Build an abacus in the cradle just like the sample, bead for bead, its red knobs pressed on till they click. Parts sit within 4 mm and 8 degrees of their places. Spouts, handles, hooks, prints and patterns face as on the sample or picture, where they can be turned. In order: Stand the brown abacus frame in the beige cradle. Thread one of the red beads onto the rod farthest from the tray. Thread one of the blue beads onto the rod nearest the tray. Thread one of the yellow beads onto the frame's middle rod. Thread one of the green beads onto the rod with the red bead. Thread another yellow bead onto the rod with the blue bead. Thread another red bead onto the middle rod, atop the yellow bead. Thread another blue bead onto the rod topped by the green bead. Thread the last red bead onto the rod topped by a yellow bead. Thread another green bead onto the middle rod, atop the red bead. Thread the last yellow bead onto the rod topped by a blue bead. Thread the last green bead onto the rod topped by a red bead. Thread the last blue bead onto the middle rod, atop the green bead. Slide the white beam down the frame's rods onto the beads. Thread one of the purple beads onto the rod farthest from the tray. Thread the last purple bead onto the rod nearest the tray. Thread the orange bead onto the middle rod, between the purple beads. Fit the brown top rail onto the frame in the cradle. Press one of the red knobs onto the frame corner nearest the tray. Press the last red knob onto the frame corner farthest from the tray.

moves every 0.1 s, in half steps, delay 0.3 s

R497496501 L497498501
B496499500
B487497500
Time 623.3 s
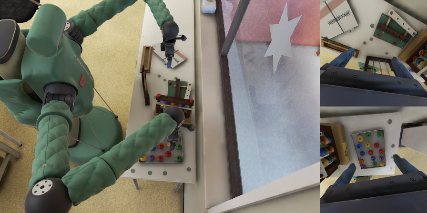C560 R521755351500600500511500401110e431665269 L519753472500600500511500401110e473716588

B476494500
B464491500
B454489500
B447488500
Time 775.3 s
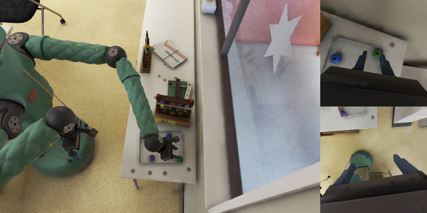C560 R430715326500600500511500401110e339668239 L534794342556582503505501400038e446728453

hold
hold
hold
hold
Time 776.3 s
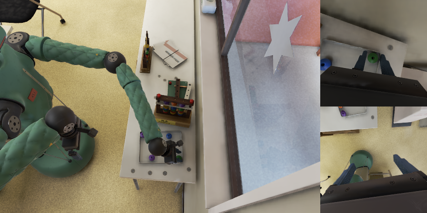C560 R430715326500600500511500401110e339668239 L537799340557582503505500400038e446732449

L497504501500500500504
L497512501
L497516501
L498514504
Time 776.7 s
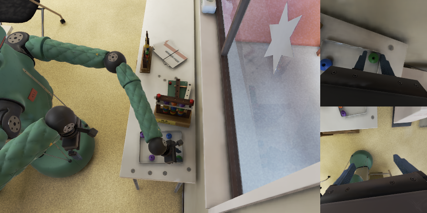C560 R430715326500600500511500401110e339668239 L537799341557582503505500400038e446732449

L497506505
L497500510
L497496510
L497496510
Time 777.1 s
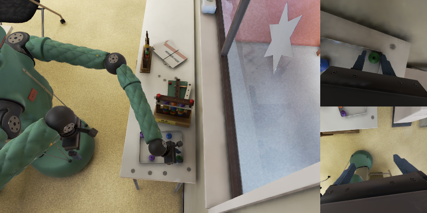C560 R430715326500600500511500401110e339668239 L537803341557582503505500400042e446734449

L496500507
L497504505
L498506504
L499506502
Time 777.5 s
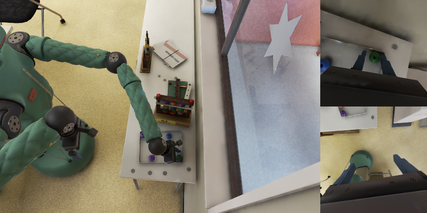C560 R429715326500600500511500401110e339668239 L537803343557582503505500400042e446734451

hold
L497498501
hold
hold
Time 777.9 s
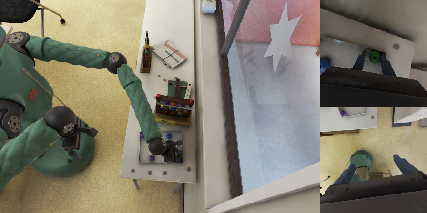C560 R430715326500600500511500401110e339668239 L537805343557582503505500400042e446736451

L497496501498500499460
L497496501498500499460e499506484
L498496504500500500460
L499496502500500500467
L497496501
hold
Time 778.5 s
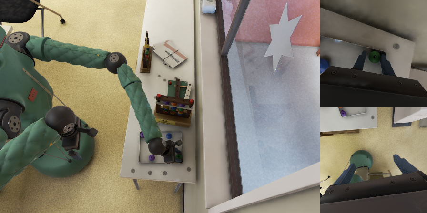C560 R430715326500600500511500401110e339668239 L537805343557582503505500400033e446735451

L497488501
L499476502
L493462505
L482450513
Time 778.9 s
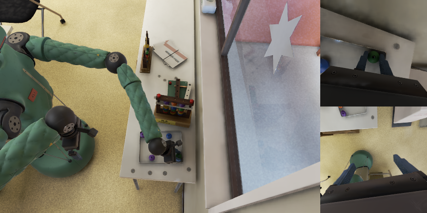C560 R430715326500600500511500401110e339668239 L537805343557582503505500400032e446735451

L464446527e504468529
L439450546500502500500
L417458564
L406468576500504500500e504468596
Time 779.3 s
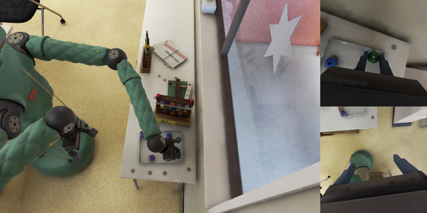C560 R430715326500600500511500401110e339668239 L535797344557582503505500400032e447731454

L403474581501506503500e498472602
L406472589501506503500e494478606
L413474593501508503500e488476604
L418472597500508500500e482474607
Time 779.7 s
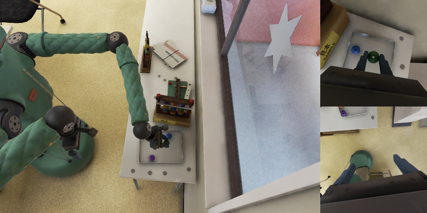C560 R430715326500600500511500401110e339669239 L517789359558581501502500400032e448721474

L423472600500508500500e478482607
L429472606501508503500e471484611
L436470609501506503500e465482610
L441470614502506501500e458486615
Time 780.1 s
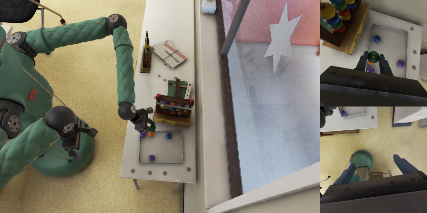C560 R429715326500600500511500401110e339669239 L498783379558581497496500400032e445713499

L447470614500508500500e451490612
L455472616500508500500e443490614
L461470619501508503500e435494617
L464470621501508503500e427498615
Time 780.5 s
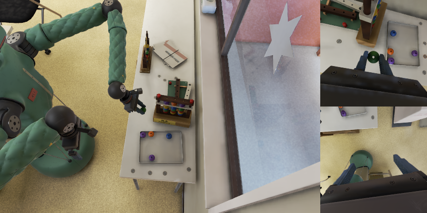C560 R429715326500600500511500401110e339669239 L485777403558582494490500400032e436708525

L470472622500508500500e419502614
L477470623500508500500e411506612
L482470625500508500500e403506606
L487472623500506500500e401510596
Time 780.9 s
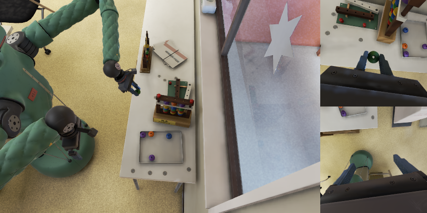C560 R429715326500600500511500401110e339669238 L477771429557582491484500401032e421706553

L496470623500506500500e400518589
L503470624502508501500e398518583
L509472625502508501500e402520572
L517472623500508500500e411524558
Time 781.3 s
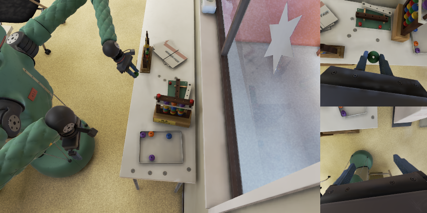C560 R429715326500600500511500401110e339670238 L474765456556582487478500402032e398707577

L523474619500506500500e420524549
L528476614500504500500e432520538
L529482604e449518526
L527488589e461516521
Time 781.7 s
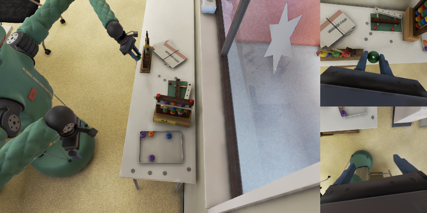C560 R429715326500600500511500401110e339670238 L477759483555582484472500404032e376711594

L522502567e479514512
L515516546
L508522524
L502520510
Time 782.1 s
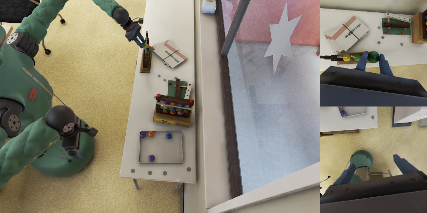C560 R430715327500600500511500401110e339670238 L483756505555582483471500404032e362715601

L499512502
L496504498500502500500
L496498498
hold
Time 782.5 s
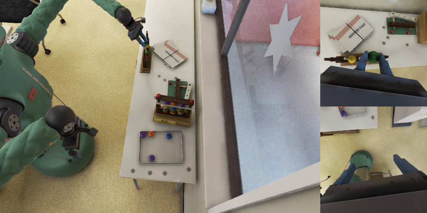C560 R430715327500600500511500401110e339670238 L485761510555582483471500404032e360718602

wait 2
L498498499
L499498497
hold
L498498499
hold
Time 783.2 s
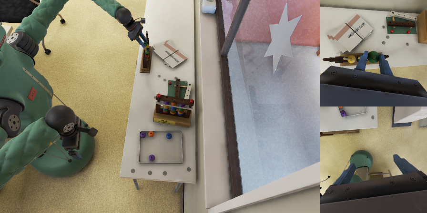C560 R430715327500600500511500401110e339670238 L485761510555582483470500405032e360718602

hold
L498502499
L496510500
L496516500
L498520499
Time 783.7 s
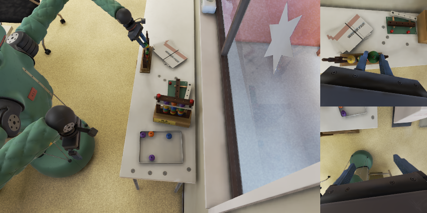C560 R430715327500600500511500401110e339670238 L485762509555582483470500405032e360718602

L498532499
L498548499e507510499
L497560501
L498564499
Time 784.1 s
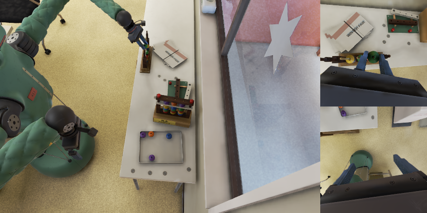C560 R429715327500600500511500401110e339670238 L485766509555582483470500405032e360720602

L498556499
L500544500
L497530501
L497516501
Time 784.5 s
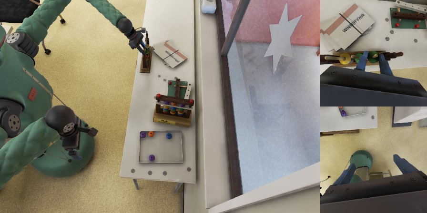C560 R430715327500600500511500401110e339670238 L485780509555582483470500405032e361723602

L498504499
hold
hold
L497498501500500500510
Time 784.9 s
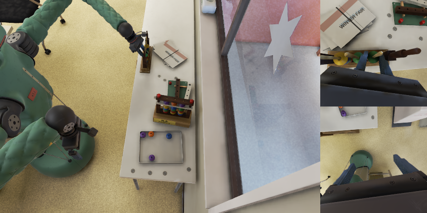C560 R430715327500600500511500401110e339670238 L485786509555582483470500405032e361726602

L497498501500500500505
hold
L500496500
L498494499
L497486501
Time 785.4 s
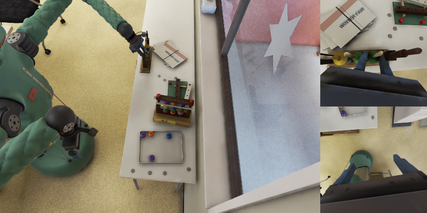C560 R430715327500600500511500401110e339670238 L485786509555582483470500405033e361726602

L493476501e500492500
L475474505e484490505
L459474511
L453478505
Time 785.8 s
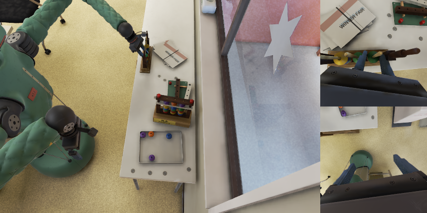C560 R430715327500600500511500401110e339670238 L485785509554582483470500405037e361726602

L456480489
L468484457500498500500
L481486426500496500500e553484479
L493486398500488500500e586474467
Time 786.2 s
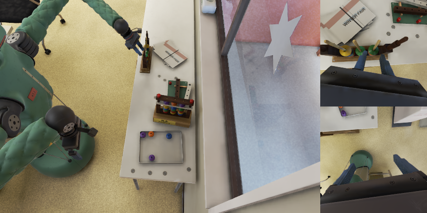C560 R429715326500600500511500401110e339670238 L479781511555582483470500405037e354725605

L501486382500480500500e614472450
L504486379500472500500e633472430
L504488379500466500500e640468416
L504488379500462500500e643468402
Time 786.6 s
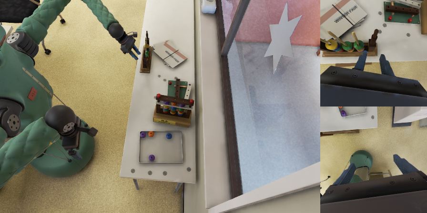C560 R429715327500600500511500401110e339669238 L473777496556582485475500403037e363722601

L504486379500462500500e641472387
L508488381500462500500e633474377
L513492381498462499500e624480368
L517494381498462499500e614484356
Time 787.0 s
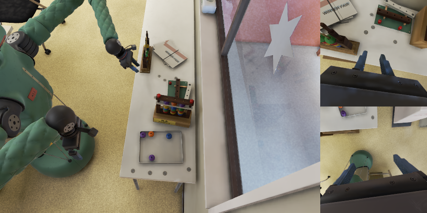C560 R430715326500600500511500401110e339669238 L474775469557582500500500400037e393714583

L521496383500464500500e603490352
L524500385500464500500e591498349
L530502387501464498500e580508350
L538506387499462497500e570516347
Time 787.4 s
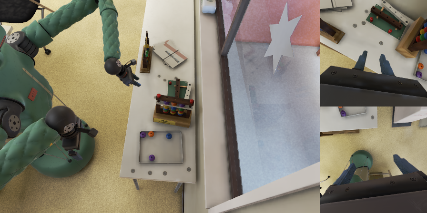C560 R430715326500600500511500401110e339669238 L478774442555582516529500404037e420709554

L545512393498462499500e556522356
L553518399500464500500e547532356
L560520403500464500500e534512352
L569528407498464499500e523498346
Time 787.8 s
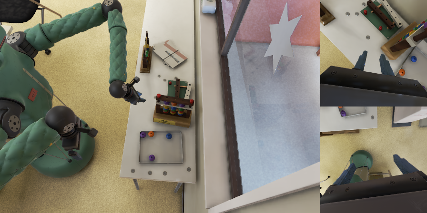C560 R430715326500600500511500401110e339669239 L485775416548582532555500416037e438709521

L575528417499464497500e517520354
L581534428499470497500e513548366
L583540436498476499500e507558374
L576538451498484499500
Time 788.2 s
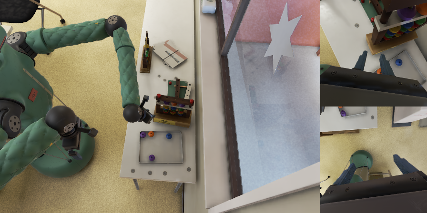C560 R430715326500600500511500401110e339669239 L499781393536582544576501436037e445711489

L564538462499494497500
L547538474
L530536484
L518528496
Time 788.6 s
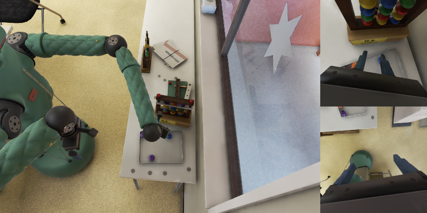C560 R430715326500600500511500401110e339668239 L516789378526582550588501452037e447720463

L505518503
L500506504500500500500
hold
hold
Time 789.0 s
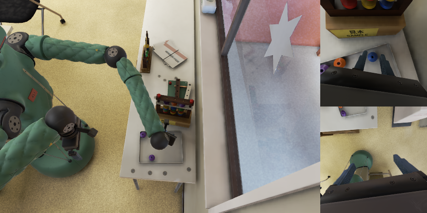C560 R429715326500600500511500401110e339668239 L523798373527582551588500453037e446727454

hold
hold
hold
L498496504
hold
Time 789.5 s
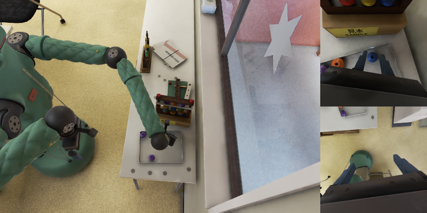C560 R430715326500600500511500401110e339669239 L524799374527582551588500453037e446728454

L498496504
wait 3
L498504504498500499504
L498512504
L499520502500500500500e497520479
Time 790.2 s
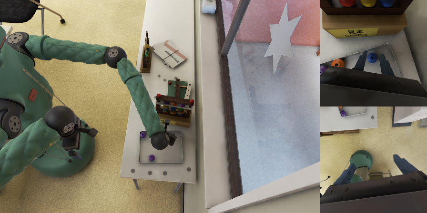C560 R430715326500600500511500401110e339668239 L524799374527582551588500452037e446728454

L497522501e497518474
L497516501
L498510504
hold
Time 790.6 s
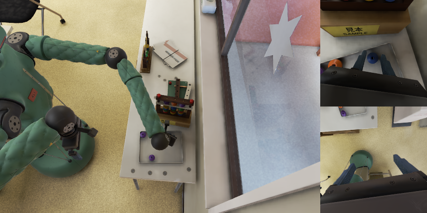C560 R430715326500600500511500401110e339668239 L524803374527582550588500452041e447729454

hold
L497498501
hold
hold
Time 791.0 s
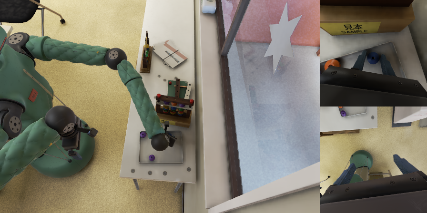C560 R430715326500600500511500401110e339669239 L524805374527582550588500453041e446731454

hold
L497496501500500500460
hold
hold
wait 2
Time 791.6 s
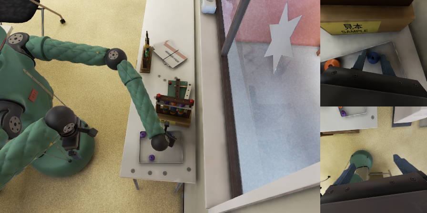C560 R430715326500600500511500401110e339669239 L524805374527582550588500452041e446731454

hold
L499490502
L499478502
L493462505
L483448512
L465442525
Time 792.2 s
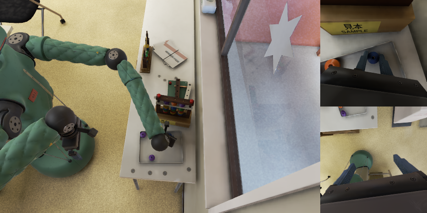C560 R430715326500600500511500401110e339669239 L524805374527582550588500452032e446731454

L442444540500502500500e503462557
L421452559500508500500e502454581
L411460570500514500500
L407464579502520501500
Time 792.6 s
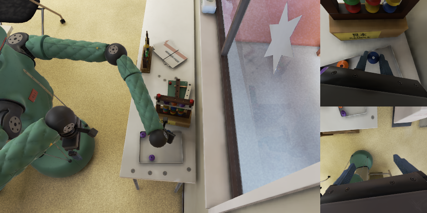C560 R430715326500600500511500401110e339669239 L520795377527582550588500452032e447725460

L411464583501524503500
L418464589501526503500e481464614
L425464592499526502500e474464614
L429464597499528502500e467470620
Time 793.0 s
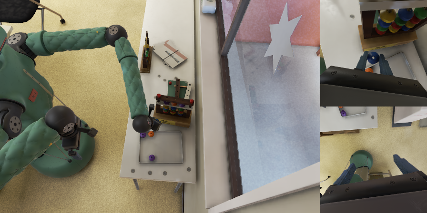C560 R429715326500600500511500401110e339669239 L502786391534581547582499443032e446714483

L437466603501528503500e460474621
L445466606502528501500e452478623
L452464610500528500500e441482627
L457466613500526500500e432488631
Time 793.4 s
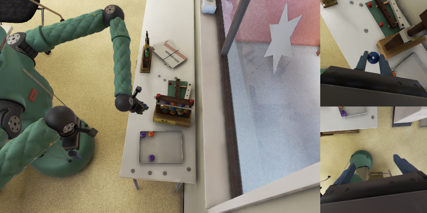C560 R429715326500600500511500401110e339670239 L486778411542582539568499427032e440705511

L465466614502526501500e424494630
L470468617502528501500e412500631
L477468618500528500500e402506630
L485468620499528502500e392514627
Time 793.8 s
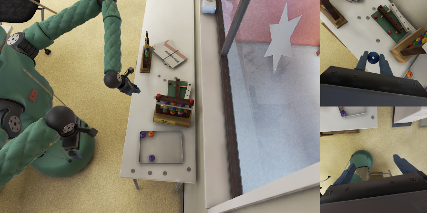C560 R429715326500600500511500401110e339670239 L475771435550582529551499414032e426700540

L493470622500528500500e386524617
L500472621500526500500e386532604
L509472621500526500500e383534596
L519474619500528500500e388536580
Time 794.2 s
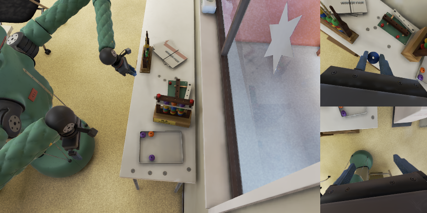C560 R429715326500600500511500401110e339670239 L470765461555582518531500405032e403700570

L526476618500528500500e394536568
L532478614500524500500e412532550
L538482608501518498500
L539488596501514498500
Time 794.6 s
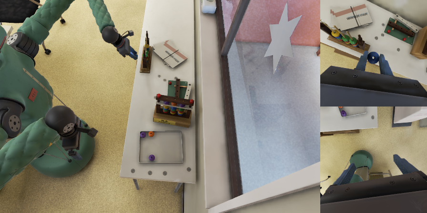C560 R429715326500600500511500401110e339670238 L472759487557582506511500401032e377707592

L534496580
L526506560502502501500
L518518540
L511524523501500498500e499506502
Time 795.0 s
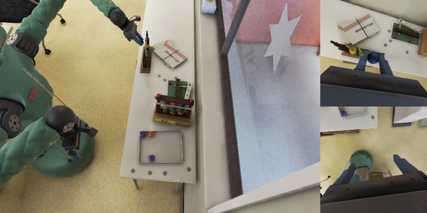C560 R429715327500600500511500401110e339670239 L481756511557582497495499400032e360714601

L503520508
L497510501
hold
L498498499
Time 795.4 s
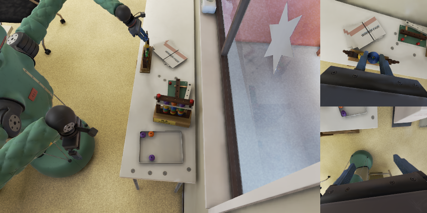C560 R430715327500600500511500401110e339670239 L485760521557582497494500400032e356717603

hold
hold
hold
hold
L497498496
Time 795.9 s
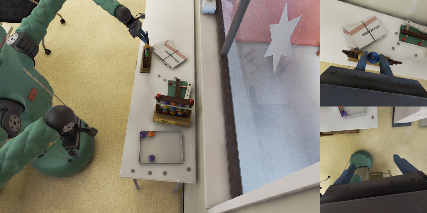C560 R430715327500600500511500401110e339670239 L486761521558582497495500400032e356717603

hold
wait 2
L500504500
L500512500
L500520500
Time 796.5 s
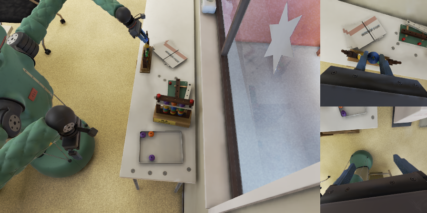C560 R430715327500600500511500401110e339670239 L486761520558582497495500400032e357717603

L500526500
L498546499
L498562499
L497564501e510516498
